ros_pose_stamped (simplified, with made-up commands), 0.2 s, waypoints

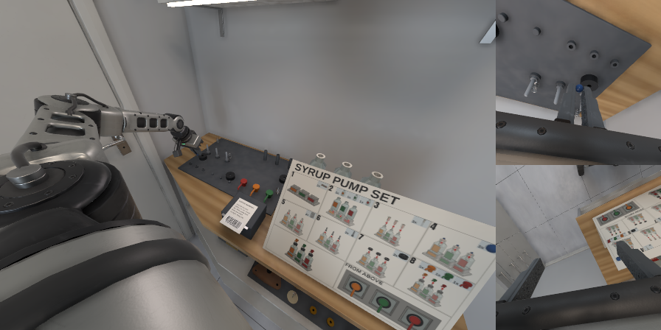R 371 -284 432, 0 0 -100, 0 100 0, 110. L 391 675 99, 40 17 -90, -38 92 0, 10. Base. Head 44 40. Camera 101 60 548, 55 54 -64, 70 -71 0
right_pose: {position: {x: 0.3708, y: -0.2836, z: 0.4323}, orientation: {x: 0.001, y: 1.000, z: 0.000, w: 0.000}}
right_gripper: {position: 0.1100}
left_pose: {position: {x: 0.3913, y: 0.6750, z: 0.0990}, orientation: {x: -0.190, y: 0.956, z: 0.044, w: 0.218}}
left_gripper: {position: 0.0104}
base: {forward: 0.0000, left: 0.0000, turn_left: 0.000}
head: {pan: 0.776, tilt: 0.690}

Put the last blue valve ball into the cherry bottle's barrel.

right_pose: {position: {x: 0.3708, y: -0.2837, z: 0.4323}, orientation: {x: 0.001, y: 1.000, z: 0.000, w: 0.000}}
left_pose: {position: {x: 0.4118, y: 0.6297, z: 0.1142}, orientation: {x: -0.175, y: 0.959, z: 0.041, w: 0.219}}
left_gripper: {position: 0.0076}
head: {pan: 0.773, tilt: 0.690}
